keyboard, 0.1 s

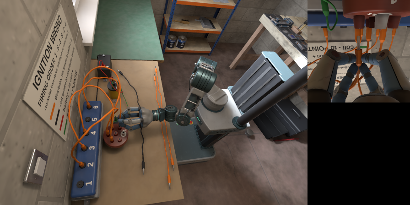R -67 709 352, -98 0 -21, 15 -71 -69, 15, tips 0 -20 156, 20 0 157, 0 14 158, -14 0 158. Base. Camera 1715, 11 83 55, 99 -14 0

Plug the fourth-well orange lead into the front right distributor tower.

> a1 f1 s1 l1 x15
